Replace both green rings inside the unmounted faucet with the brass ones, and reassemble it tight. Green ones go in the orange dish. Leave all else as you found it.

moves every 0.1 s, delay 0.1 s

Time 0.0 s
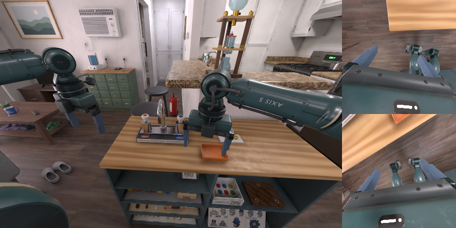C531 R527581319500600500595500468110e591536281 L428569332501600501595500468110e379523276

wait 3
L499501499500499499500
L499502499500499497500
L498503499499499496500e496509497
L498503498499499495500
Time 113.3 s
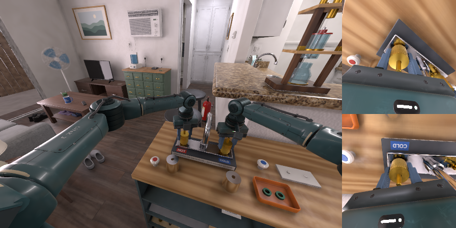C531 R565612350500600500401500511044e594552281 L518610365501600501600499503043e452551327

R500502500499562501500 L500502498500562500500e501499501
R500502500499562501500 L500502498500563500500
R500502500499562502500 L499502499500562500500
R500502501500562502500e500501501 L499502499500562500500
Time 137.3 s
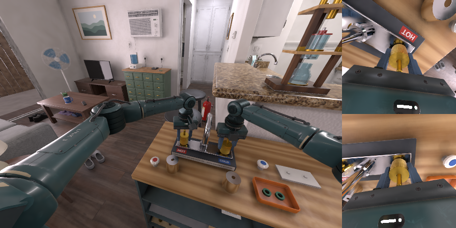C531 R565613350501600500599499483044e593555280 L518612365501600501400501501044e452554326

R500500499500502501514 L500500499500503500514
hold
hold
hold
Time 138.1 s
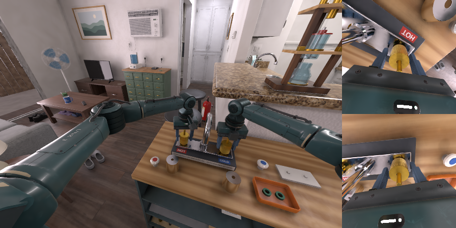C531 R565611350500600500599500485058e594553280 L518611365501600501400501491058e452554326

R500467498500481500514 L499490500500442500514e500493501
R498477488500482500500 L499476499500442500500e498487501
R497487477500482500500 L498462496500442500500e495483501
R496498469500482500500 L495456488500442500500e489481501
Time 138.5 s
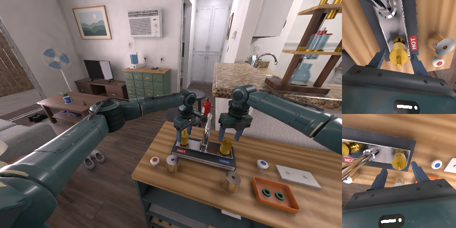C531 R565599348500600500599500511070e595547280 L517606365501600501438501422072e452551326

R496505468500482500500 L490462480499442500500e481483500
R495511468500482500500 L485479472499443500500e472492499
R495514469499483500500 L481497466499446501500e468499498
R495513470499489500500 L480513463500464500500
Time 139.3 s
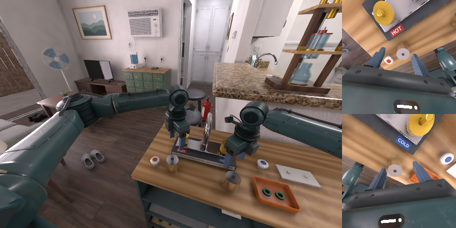C531 R561604324500600500589500546072e611551267 L507597344501600501545500411072e432548325

R497513482 L491524483
R498507490 L496514491
R499503496
hold
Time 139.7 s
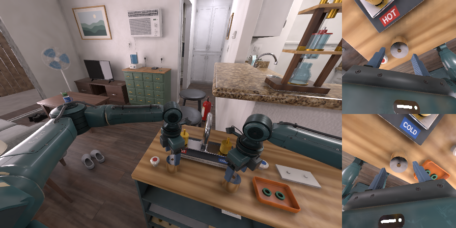C531 R559610315500600500589500545072e614554263 L502609335501600501545500411072e426553324

hold
R500503501 L501503501
R500508502 L502508501
R500520502 L501520501
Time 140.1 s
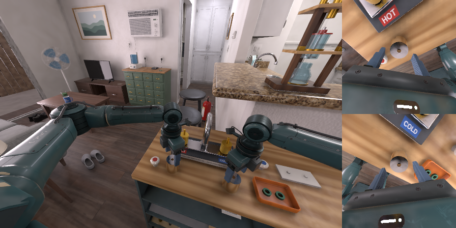C531 R559611315499600500589501545072e614554264 L502609335501600500545500411072e426554324

R500529501e498511500 L500528501
R500527500e499510499 L500527500
R500518500e499506500 L500519500
R500509499 L500509500
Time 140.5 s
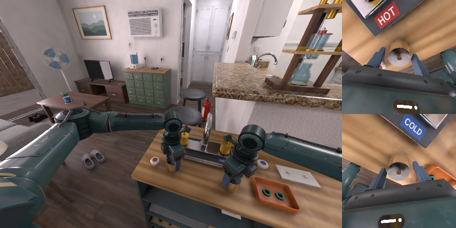C531 R559621315500600499589501545072e613559264 L502619335501600500545500411072e427558323

R500503500
L501499500500500500500
R500500500500500500460 L500500500500500500460
R500500500500500500460 L500500500500500500460
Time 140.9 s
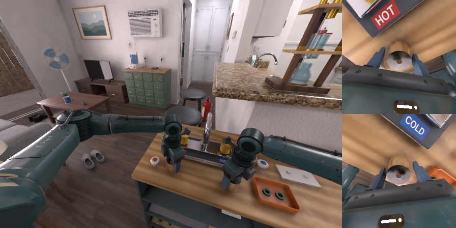C531 R559623315500600500589501545072e613559264 L502621335501600500545500411072e427559323

R500500500500500500460 L500500500500500500460
R500500500500500500460 L500500500500500500460
R500500500500500500490 L500500500500500500460
R500500500500500500490 L500500500500500500490
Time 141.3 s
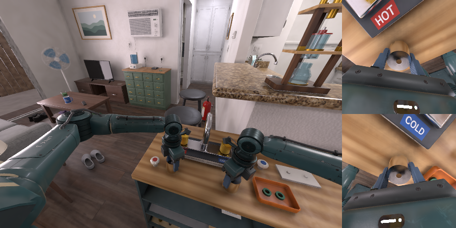C531 R559623315500600500589501545053e613559264 L502621335501600500545500411053e427559323

R500500500500500500490 L500500500500500500490
L500500500500500500490
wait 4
R500492500 L500493500
R500483501 L500484501
R501471506 L502470503
R502463512 L504460507e504480503
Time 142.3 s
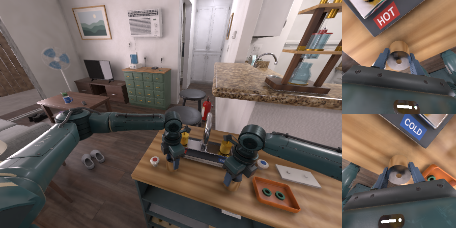C531 R559618315500600500589501545053e614558264 L502617335501600500545500411053e427558324

R503461519 L507456513e509477504
R503463524e495490506 L510458518e514478504
R504466528e488483514 L512463522
R505467531 L514465526
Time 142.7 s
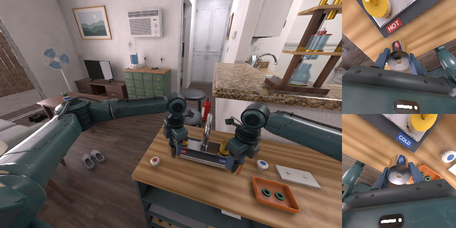C531 R561604324499600500589501545053e611553267 L505601341501600500545500411053e430551325

R505469533 L515469530
R505471534 L517471533500500500500e530481503
R506475536 L518477535
R506479537 L518483535
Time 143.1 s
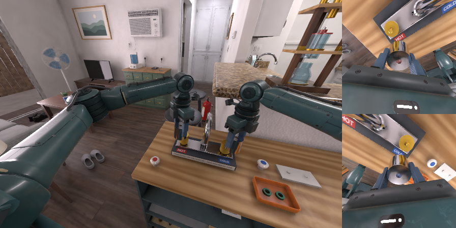C531 R563590338499600499589501545053e604544274 L512587354501600499545499411053e441543326

R505490531 L515496529
R503502522 L510506520
R502505512 L505508510
hold
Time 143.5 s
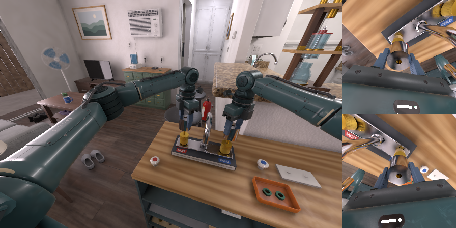C531 R565588349499600499589501545053e594541280 L518586365501600500545499411053e453541326

hold
hold
R500506500501500500500 L499506501
R500513500 L498512500
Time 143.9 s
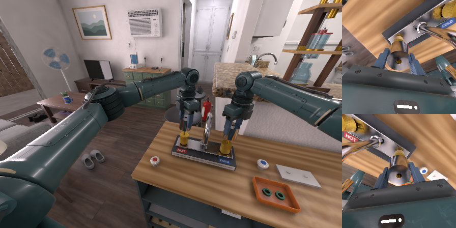C531 R565588349500600500589500545053e593542281 L518586365501600500545500411053e453542326

R500520500 L498520500
R500524500 L499524500
R500526501e501511500 L500527500
R501527500e501510500 L501526500
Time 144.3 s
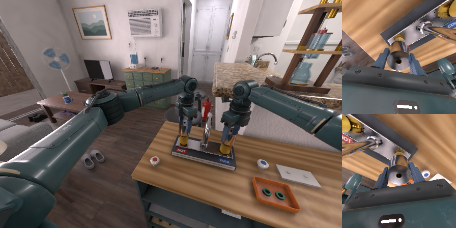C531 R565597349500600500589500545053e594546280 L517595365501600500545500411053e452546327

R500527500e501511499 L500526499
R500527500 L500527500
R500522501 L500522500
R500517500 L500517500
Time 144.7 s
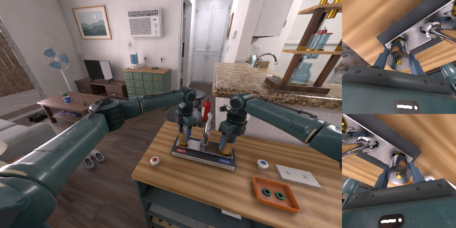C531 R565608349500600500589500545053e594551280 L517606365501600500545500411053e452551327

R500511500 L499511500
R500507500 L499507500
L499503500
hold
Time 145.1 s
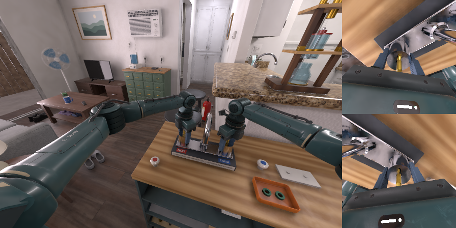C531 R565612350500600500589500545053e594554280 L517610365501600500545500411053e452554327

hold
L500500500
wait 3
R500502500500500500514 L500500500500500500514
hold
hold
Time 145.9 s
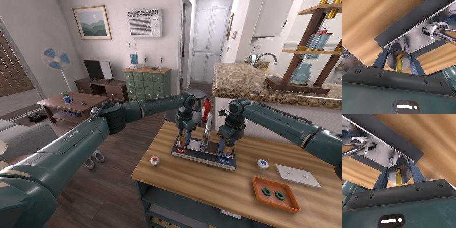C531 R565612350500600500589500545059e594554280 L517610365501600500545500411060e452554326

hold
R500494500 L500495500
R500481500 L500482500
R500469500 L500470500
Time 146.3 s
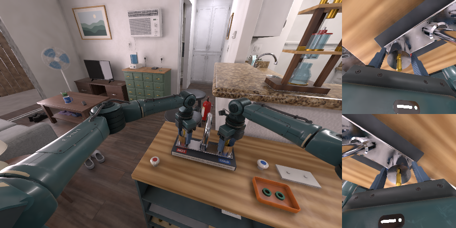C531 R565611350500600500589500545067e594553280 L517609365501600500545500411067e452554326

R500464499 L500465501
R506470497 L494471496
R522483491 L480483485
R537498485500500500493 L466498476500500500493e456499500
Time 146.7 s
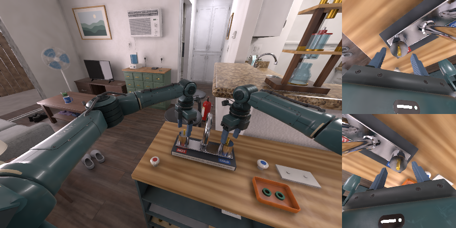C531 R567598349500600500589500545067e595548280 L516596364501600500545500411067e451548327

R543510483 L461510472e449503496
R543518483e528507478 L460518470
R543523483e526507477 L460523470
R541525484 L461525471
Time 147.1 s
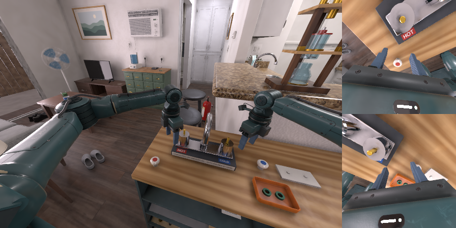C531 R584603342500600500589500545060e606549272 L500601352501600501545500411060e431549325

R540527484 L463527472
R536525486 L466527475
R529521489 L474522481
R519515493 L482515487
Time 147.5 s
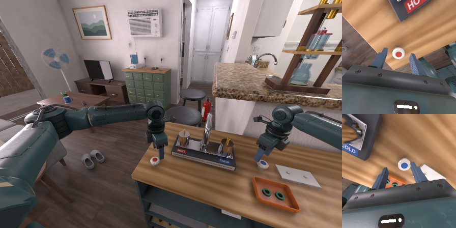C531 R600613335500600500589500546060e615554263 L485612341501600501545500411060e414554319

R509508497 L492508494
hold
hold
hold
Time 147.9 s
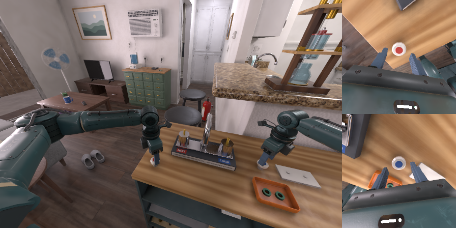C531 R604616334500600500589500546060e617556260 L482615339501600500545500411060e409556317

R499503501 L501503501
R499507502 L502507501
R499517501 L501517501
R500524501 L501524500
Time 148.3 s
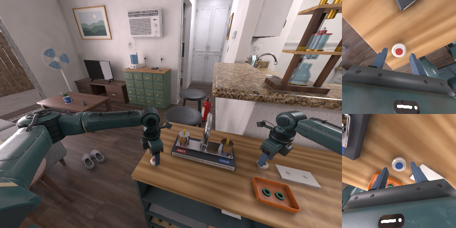C531 R603618334500600500589500545060e616556261 L482617339501600500545499411060e410556317

R500524500 L500524500
R500517500 L500517500
R500508500 L499509500
R499503500
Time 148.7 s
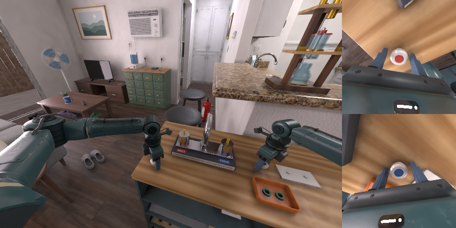C531 R603627334500600500589500545060e615560261 L482625339501600500545499411060e411560317

hold
R500500500500500500460 L500500500500500500460
R500499500500500500460 L500500500500500500460
R500499500500500500460 L500500500500500500460
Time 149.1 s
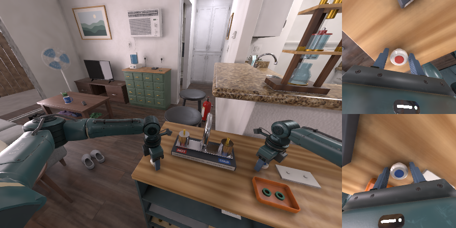C531 R603627334500600500589500545050e615561261 L482626339501600500545499411049e410560317

R500500500500500500460 L500499500500500500460
R500500500500500500490 L500499500500500500490
R500500500500500500490 L500500500500500500490
R500500500500500500490 L500500500500500500490
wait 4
R500493500 L500493500
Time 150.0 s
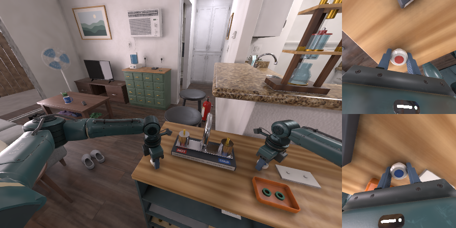C531 R603627334500600500589500546040e615561261 L482625339501600500545499411040e410560317

R498484501e501490502 L502484502
R490472504e499485505 L510472507
R480466507e495483510 L519465514
R472464510 L526464519
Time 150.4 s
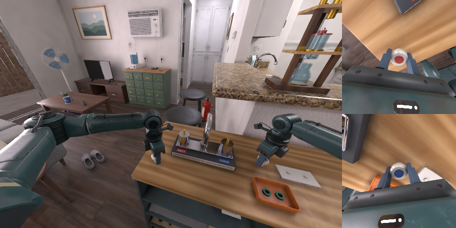C531 R601619336500600500589500545040e615557262 L485617341501600500545499411040e412558318

R469465512 L529466521
R467467513 L531467522
R467469513 L531469522e536482512
R466470513 L532470523500499500500
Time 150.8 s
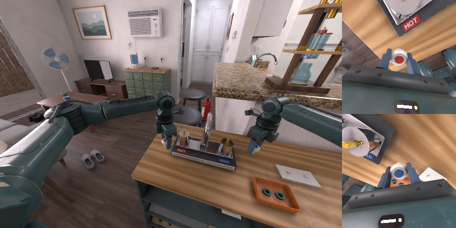C531 R588605341500600500589500545040e610551268 L497603350501600500545499411040e424553323

R464471513 L532471524
R463473514 L534474525
R463477514 L534478525
R470488512 L528489520
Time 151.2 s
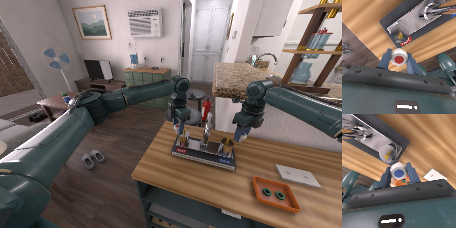C531 R573593346500600500589500545040e601545276 L511591360501600499546499411040e441546327

R478499509 L519499514
R489504505 L510504508
hold
hold
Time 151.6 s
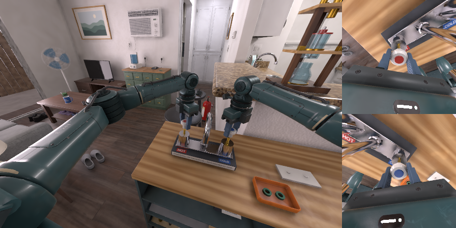C531 R565592350500600500589500545040e594544280 L518590365501600500546499411040e453544326

hold
hold
hold
R500501500e500496500 L499501500
R500503500 L499503499
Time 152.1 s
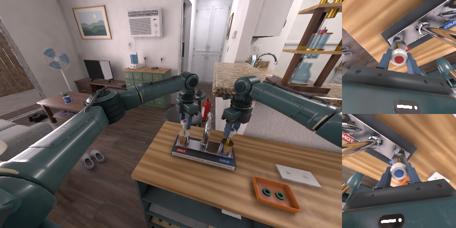C531 R565592350500600500589500545040e594544281 L518590365501600500546500411040e453544326

R500504500 L499504499
R499505500 L499505499
R500505500 L500506500500501500500
R500506500499500500500 L500506500
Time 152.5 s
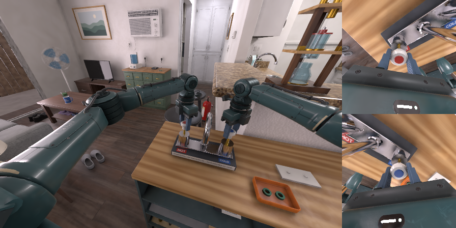C531 R565594350500600500589500545040e594544280 L517592365501600500546500411040e452545327

R500506500 L500506500
R500506500 L500506500
R500506500 L500506500
R500506500 L500506500
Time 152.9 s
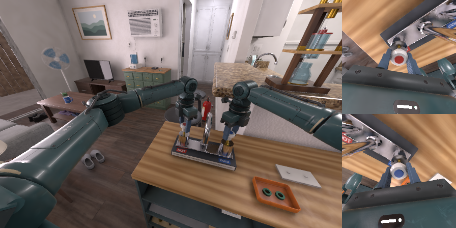C531 R565596350500600499589501545040e593545281 L517595365501600500545500411040e452547327

R500506500 L500506500
R500506500 L500506500
R500506500 L500505500
R500504500 L500504500
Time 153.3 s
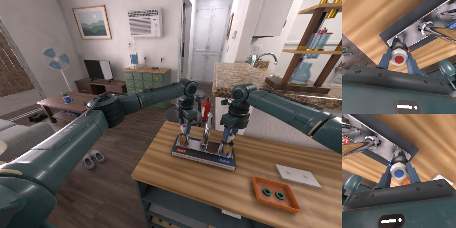C531 R565599350500600499589500545040e594547281 L517597365501600500545500411040e452548327

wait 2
R500502500
R500504500 L500504500
R500506500 L500506500
R500509500 L500509500
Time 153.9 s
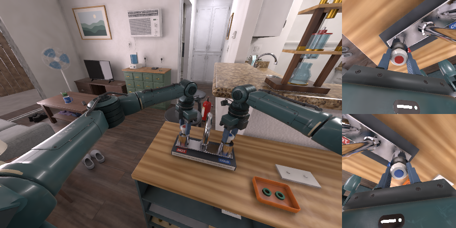C531 R565599350500600500589500545040e594547281 L517598365501600500545500411040e452548327

R500511500 L500511500
R500514500 L500514500
R500516500 L500516500
R500519500 L499519500
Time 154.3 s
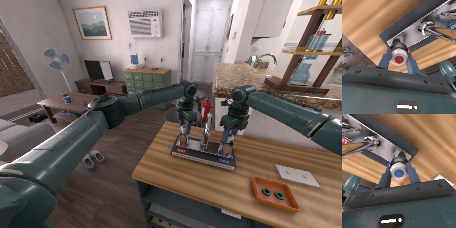C531 R565600350500600501589500545040e594548281 L518598366501600501545500411040e452549328

R500521500 L499521500
R500523500 L499524500
R500525501 L499526500
R500528501 L500528500
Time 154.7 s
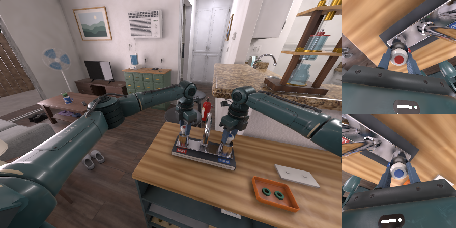C531 R565600351500600501589499545040e594548282 L518598366502600502545501411040e452549328

R501504503499500500500 L501504503499500500500
R501504502 L500504502498500501500
L500504502
R501504501500500500500
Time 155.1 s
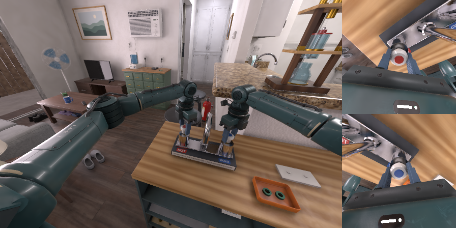C531 R565599350500600500589500545040e594548281 L517597365502600500545500411040e452549327

hold
hold
R500501499499500500500 L499501499499500501500
R500499499 L499499499
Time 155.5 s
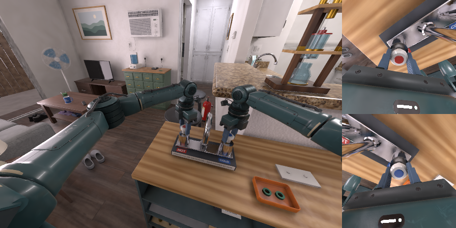C531 R565599350500600500589500545040e594548281 L517598365502600501545500411040e452549327

R500498499 L500498499499500501500
hold
hold
R500498500500500500520 L499498500499500500520
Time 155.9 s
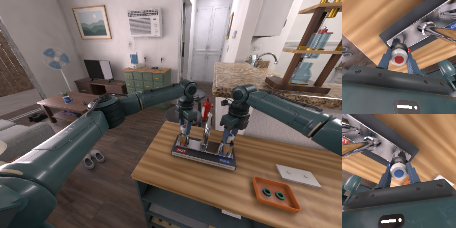C531 R565599349500600500589501545040e594548280 L517598365501600500545499411040e452549326

hold
hold
L501500499500500501500
R500501500
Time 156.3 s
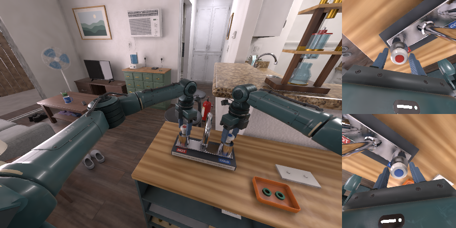C531 R565599350499600500589501545059e594548281 L517597365501600499545499411060e452549327

hold
R500498500 L499499500
R500487500 L500487501
R500474497500500500520 L498474499500500500520
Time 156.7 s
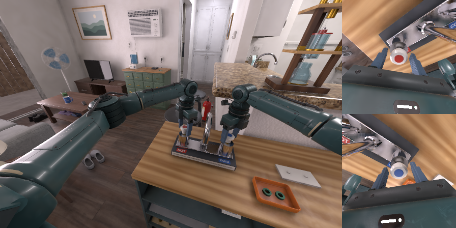C531 R565598350500600500589501545060e594547281 L517597365500600499545499411060e453548327

R503469482 L488469488
R506473466e530487480 L476473477
R510480455 L468478470
R510485451 L464484467500500500500e454493496
